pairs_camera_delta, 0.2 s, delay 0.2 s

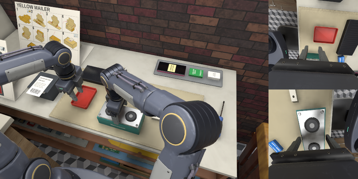R -57 95 767, 4 61 79, -32 76 -57, 88. L -241 20 770, 4 62 79, 32 -75 57, 36. Base. Camera 1542, -4 -61 -79

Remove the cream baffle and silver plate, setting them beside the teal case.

R: position x=+1 y=+6 z=+9 grip=-40 | L: position x=+0 y=+0 z=+0 | base forward=+0 left=+0 turn_left=+0.0
